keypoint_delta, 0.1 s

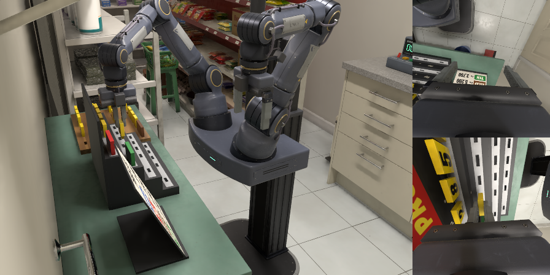R -279 516 1134, 0 100 1, 92 0 40, 11. L 117 394 910, 0 100 0, 49 0 -87, 110. Base. Camera 724, 0 45 89, 100 0 0

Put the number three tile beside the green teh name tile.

R505509488509500502489500494 L500500500501500500501500500 B500500500
